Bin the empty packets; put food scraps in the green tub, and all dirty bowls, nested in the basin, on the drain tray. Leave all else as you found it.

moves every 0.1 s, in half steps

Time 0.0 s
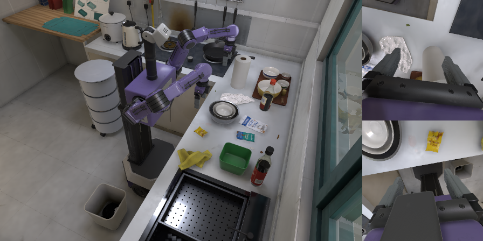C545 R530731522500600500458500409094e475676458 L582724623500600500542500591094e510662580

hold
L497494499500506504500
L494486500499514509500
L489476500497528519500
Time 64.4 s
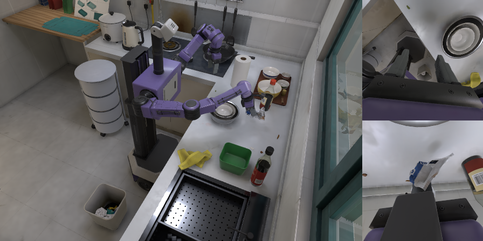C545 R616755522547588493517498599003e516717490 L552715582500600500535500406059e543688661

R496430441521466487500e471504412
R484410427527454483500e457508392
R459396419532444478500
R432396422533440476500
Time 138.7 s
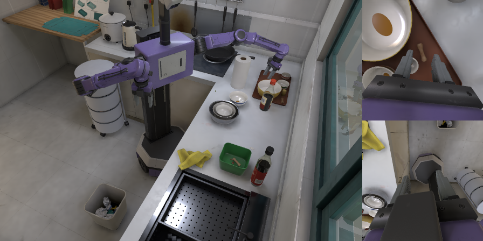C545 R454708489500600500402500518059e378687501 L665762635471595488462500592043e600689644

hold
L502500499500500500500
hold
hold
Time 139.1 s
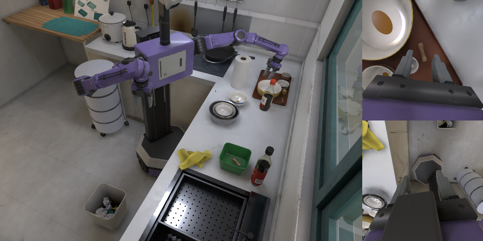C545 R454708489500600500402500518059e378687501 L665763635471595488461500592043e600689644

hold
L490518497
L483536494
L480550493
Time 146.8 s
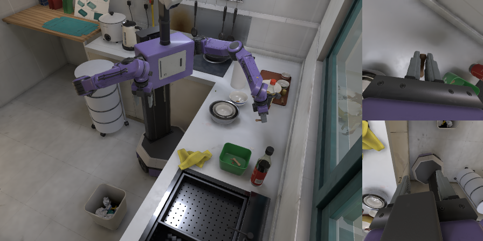C545 R454708489500600500402500518059e378687501 L617735489534594497492500400015e582675573

L502498499
hold
hold
hold
B500500499
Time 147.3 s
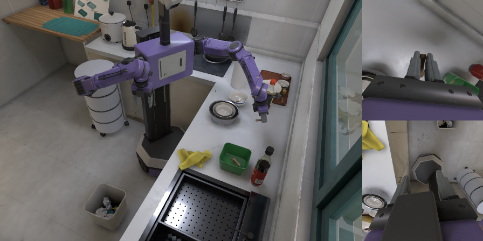C545 R454708489500600500402500518059e378687501 L617735489534594497492500400015e582675573

B500500491
B500500475
R498500501 L497500499 B500500457
B500500442
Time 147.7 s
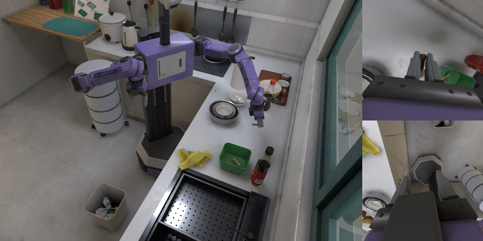C545 R445708491500600500403500526059e372687507 L608735477533594494483499401015e580675566

R493500499 L494498496 B500500434
R496500500 B500500431
B500500434
L501500502500502500500 B500500442
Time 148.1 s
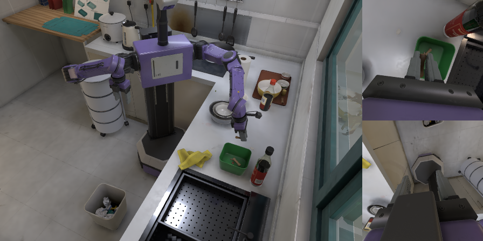C545 R423708498500600500410500544059e355687528 L580735452532594488465500407015e570675545

B500500455
L503500501500500500500 B500500472
L505500502
R506498500 L508500503
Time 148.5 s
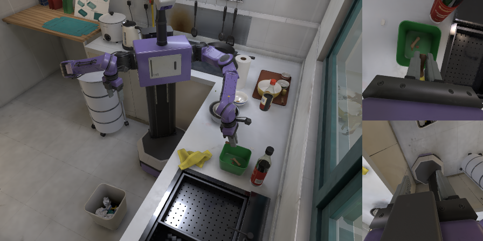C545 R415709502500600500414500551059e349687539 L569735445531594485458500409015e565675536

hold
L503500501
hold
hold
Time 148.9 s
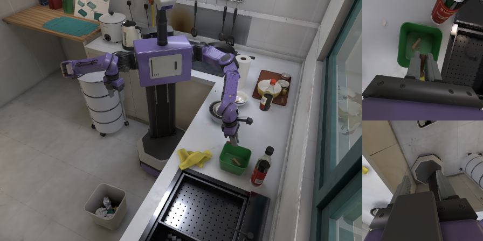C545 R417708501500600500414500550059e349687538 L570735446531594485458500409015e566675536

hold
hold
L502520499
L499542498
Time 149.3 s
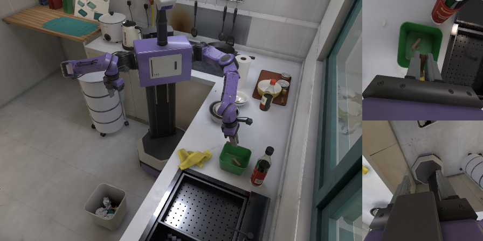C545 R417708501500600500414500550059e349687538 L570737445531594485458500409015e565675536

L499568498
L501582497
L504588499
L506590498
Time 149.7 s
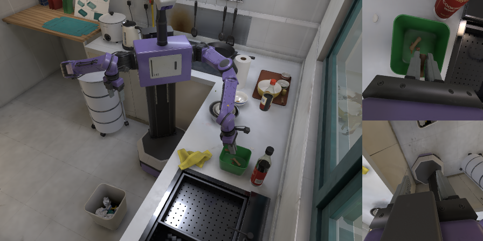C545 R416708501500600500414500550059e349687538 L571751445531594486458500409015e565681535

L504588499
L504584499e494554490
L504572499e492548490
L504558499
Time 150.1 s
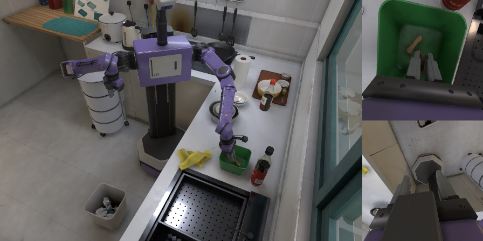C545 R416708501500600500414500550059e349687538 L571766445531594486458500409015e563690533

L502534499
L500514500500500500515
hold
hold
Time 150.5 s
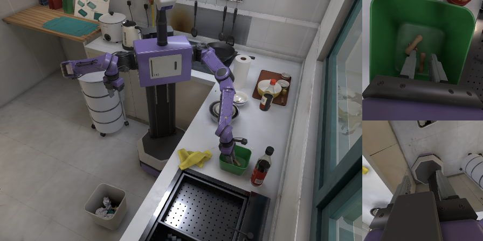C545 R416708501500600500414500550059e349687538 L571770445531594486458500409030e562693532

hold
hold
hold
hold
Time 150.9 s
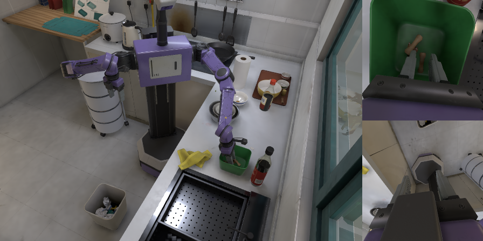C545 R416708501500600500414500550059e349687538 L571770445531594486458500409030e562693532

hold
L498474501
L498446501
L496414501
L500400504500498500500
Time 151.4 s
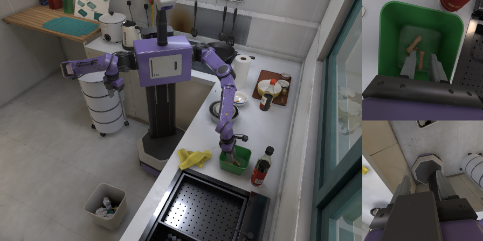C545 R416708501500600500414500550059e349687538 L571761445531594486458500409030e563688533

L510394509499494498500
L527398515500486496500e517454515
L565414528501474491500
L603428541502460488500
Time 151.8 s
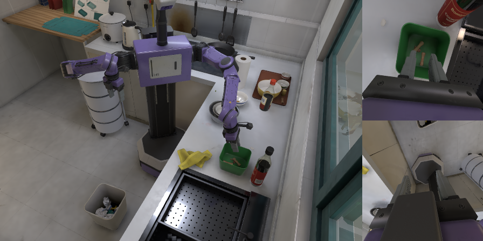C545 R416708501500600500414500550059e349687538 L576743447535593488465501406030e567678536

L624442556501454487500
L627446565502452488500
L625450575503456490500e545476538
L621454581503460492500e549480543
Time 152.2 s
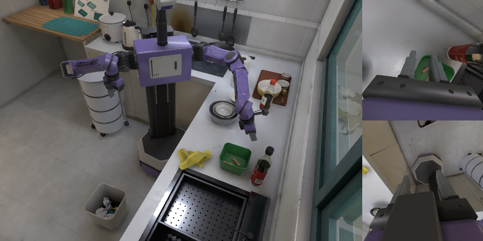C545 R416708501500600500414500550059e349687538 L599732458543590500494503400030e574672542

L619460588502466495500e557480550
L615464594503470497497e556478559
L610472598502474499500e559482567
L606476602503478501497e559488571
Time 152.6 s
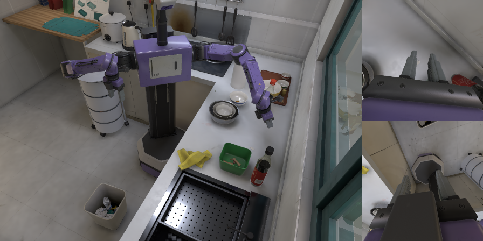C545 R416708501500600500414500550059e349687538 L620725475544589510514504401027e584669553

L601482606502482506500
L598488611502484506500
L594496615503486507500
L590500617503488507500
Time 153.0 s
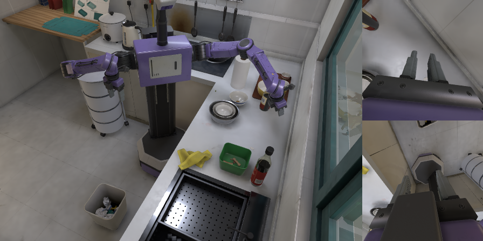C545 R416708501500600500414500550059e349687538 L638723495540590515525506403026e595668568

L586506618502490510500e544522588
L583512620501490508497e541530587
L580520623501488508500e535536587
L577524622501486508500e526536582
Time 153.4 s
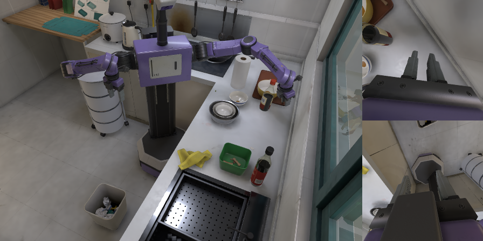C545 R416708501500600500414500550059e349687538 L654725518534592518531508405023e603672585

L573532624501482508500e522544575
L570536625500480506500
L565544625501478504500
L561548624501474502500
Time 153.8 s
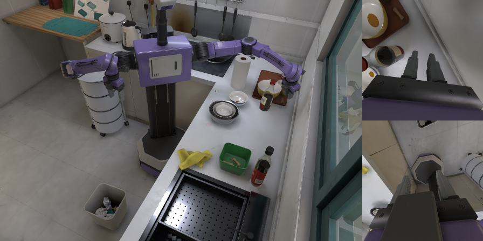C545 R416708501500600500414500550059e349687538 L667731541527594522542509409023e606681599

L556556624500468500500
L554564623497464499500
L550572620497458497500
L546578615496454495500
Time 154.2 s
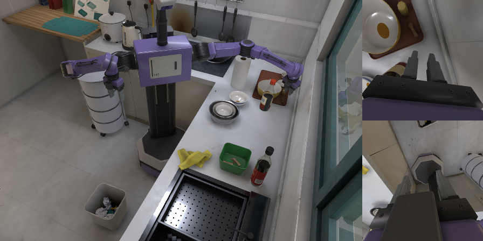C545 R416708501500600500414500550059e349687538 L677743563521594526560508421023e606691609

L539586607493448494500
L532588595493446492500
L523574573493454492500
L516554550493466494500
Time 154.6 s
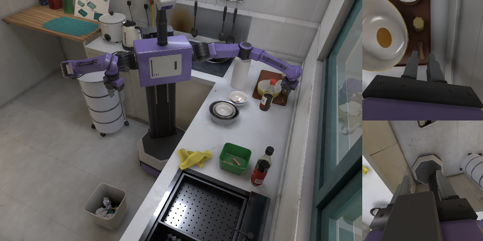C545 R417708501500600500414500550059e349687538 L684758581516595528583502444023e606696613

L508530525495480498500
hold
hold
hold
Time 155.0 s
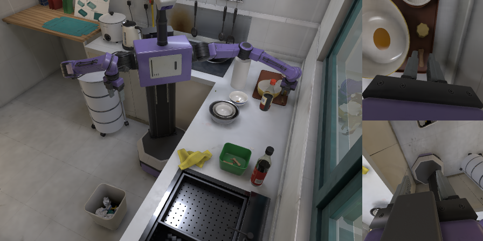C545 R416708501500600500414500550059e349687538 L685762585515595527588500452023e606696613

hold
hold
L502520506
L504540511
L506554515
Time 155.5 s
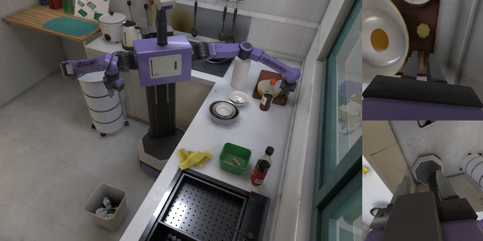C545 R416708501500600500414500550059e349687538 L685765586515595527588500452023e606696612

L508552514
L507544512
L507534512
L505522507
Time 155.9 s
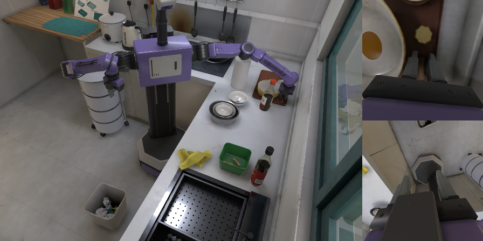C545 R417708501500600500414500550059e349687538 L686775588515595527588500452023e607693607

hold
hold
hold
L498500501500500500486
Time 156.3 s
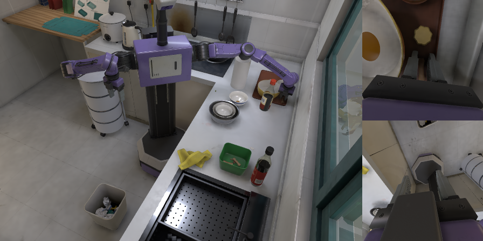C545 R416708501500600500414500550059e349687538 L687775588515595527588500452023e607693606

hold
hold
hold
L500496500
L501484497500500500493
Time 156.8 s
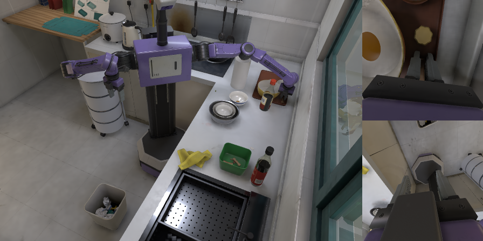C545 R416708501500600500414500550059e349687538 L686775588515595527588500452015e607693606

L501466491
L501448487
L500436485
L500440485
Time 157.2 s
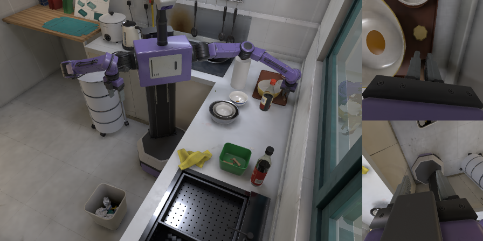C545 R417708501500600500414500550059e349687538 L687767586515595527588500452015e606694609

L500452489
L500472494
hold
hold
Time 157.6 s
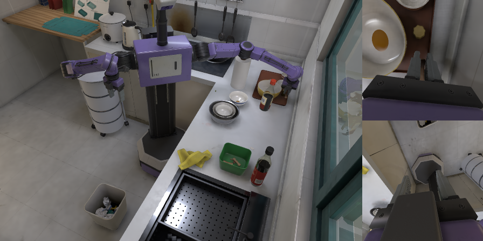C545 R417708501500600500414500550059e349687538 L687761585515595527588500452015e606694610

hold
hold
L489480489
L479456474498502501500
L462426453494502502500
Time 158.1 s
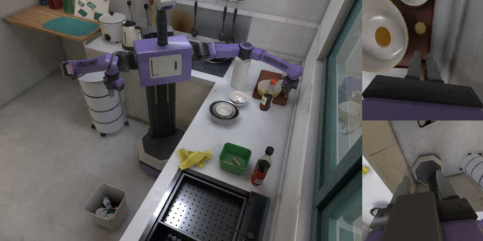C545 R417708501500600500414500550059e349687538 L684756582515595526587500451015e606695612

L450406440493502503500
L441396427492502501500
L437396418493502503500
L433402408493502503500
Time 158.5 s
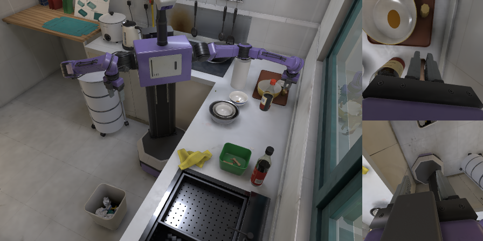C545 R416708501500600500414500550059e349687538 L674738568515597521587498450015e605697614

L430410401491502506500
L425420394491504506500
L423428389490504508500
L419440384490504508500
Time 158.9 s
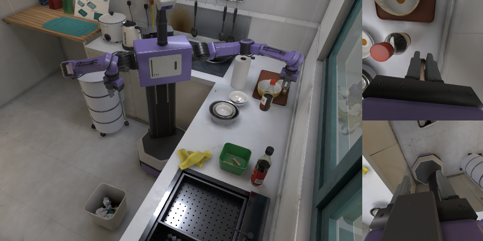C545 R417708501500600500414500550059e349687538 L661723549512598515586497448015e606688609

L417450380490504508500
L417460378490504508500
L414468377491504510500
L412476376491504510500e484450422
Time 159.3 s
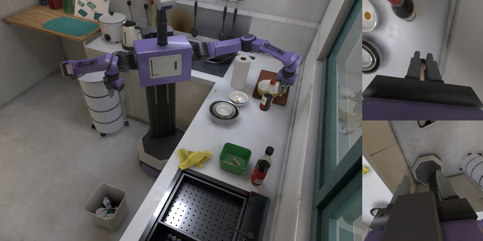C545 R416708501500600500414500550059e349687538 L646716527508599510584499446015e605675598

L409484375492504512500e480458418
L406494374492502512500e475466415
L404502375492502512500e471472412
L405508376490502513500
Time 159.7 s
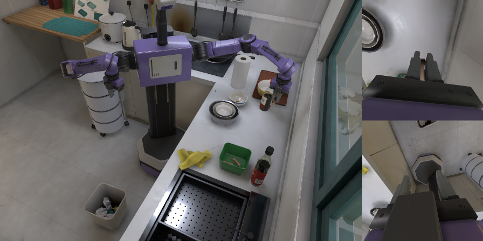C545 R417708501500600500414500550059e349687538 L629714504502600505583502445015e601668582

L404514379488500513500
L402522380487498512500
L401530382487496512500
L399536383486496512500
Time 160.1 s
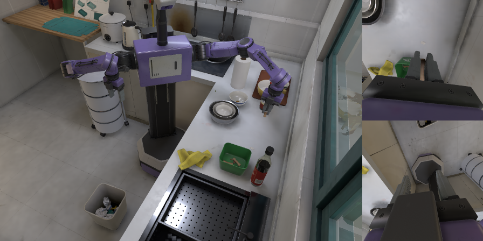C545 R416708501500600500414500550059e349687538 L612718483494600499584504446015e594666567

L399544388483494511500e465522430
L400552389480492510500
L403560392478490511500
L404568396478488509500
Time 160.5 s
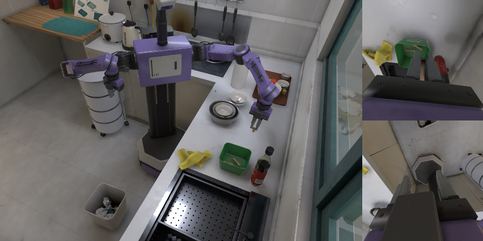C545 R416708501500600500414500550059e349687538 L594727463488598487586504449015e587670554

L407576402478486509500
L410584409475486508500
L419590421477486507500
L441596444483490505500e484546476
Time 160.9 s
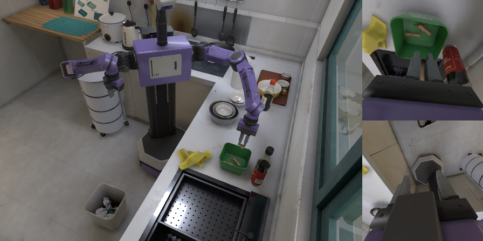C545 R416708501500600500414500550059e349687538 L578742447486595473590501457015e581676546

L465600467488494503500
L487604484
L494602491
L498592494
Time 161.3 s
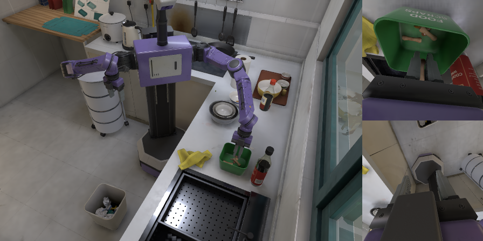C545 R417708501500600500414500550059e349687538 L575758444486594469591500458015e579685542

L497574497
L497546499
L500520500500500500515
hold
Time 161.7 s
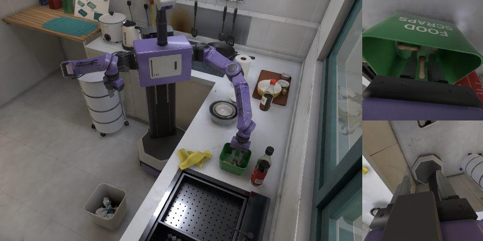C545 R416708501500600500414500550059e349687538 L575769444486594469591500458030e577691541

hold
hold
hold
hold
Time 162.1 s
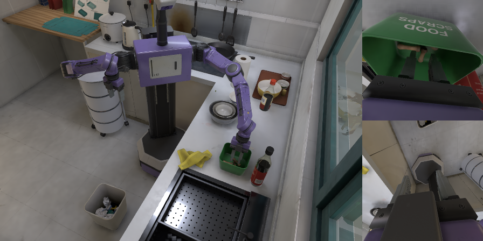C545 R416708501500600500414500550059e349687538 L575768444486594469591500458030e577691540

hold
hold
hold
hold
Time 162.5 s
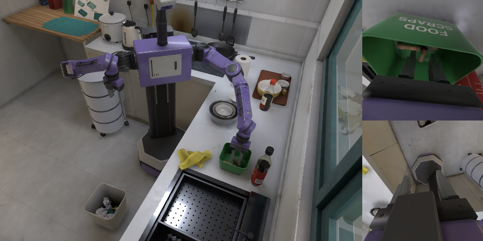C545 R416708501500600500414500550059e349687538 L575768444486594469591500458030e577691540

hold
hold
hold
hold
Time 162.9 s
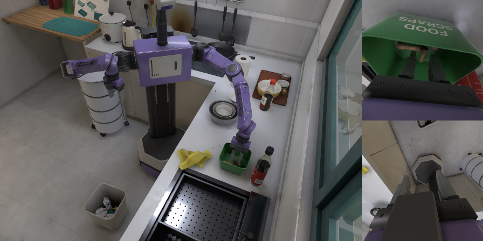C545 R416708501500600500414500550059e349687538 L575768444486594469591500458030e577691540

hold
hold
hold
hold
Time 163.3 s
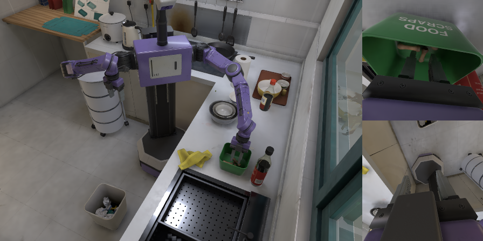C545 R416708501500600500414500550059e349687538 L575768444486594469591500458030e577691540

hold
L501476502
L501450502
L501418504
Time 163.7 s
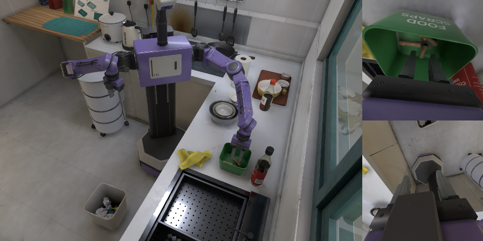C545 R417708501500600500414500550059e349687538 L575765444486594469591500458030e578689541

L501404508e517450521
L501400519500506500500e525448529
L498406533502514499500e529452536
L494424565506532498500e542454550
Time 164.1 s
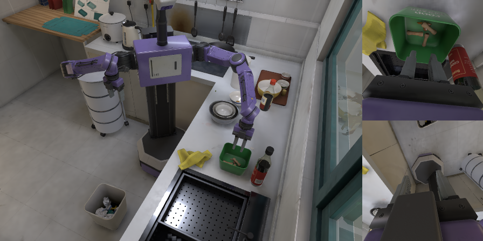C545 R416708501500600500414500550059e349687538 L575745448485594470588500453030e582679546

L489440595509546494500e553458567
L487452617512558491500e556464581
L485454624512560491500
L486454626512562491500
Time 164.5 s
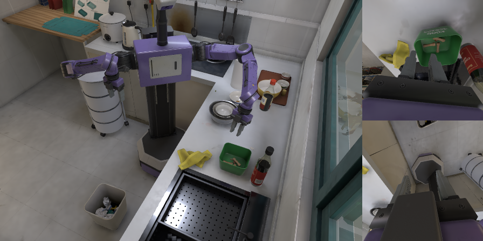C545 R417708501500600500414500550059e349687538 L573736469481596481567499426030e591672560

L485454624510562492500
L487456624509562490500
L487456624508562488500e534498579
L490456625508562488500
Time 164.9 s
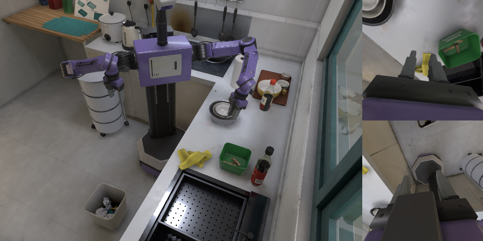C545 R416708501500600500414500550059e349687538 L571728488483598491539499408030e599669575

L489454623506562487500
L491454622506562487500
L491454622504562488500
L490456620504562488500
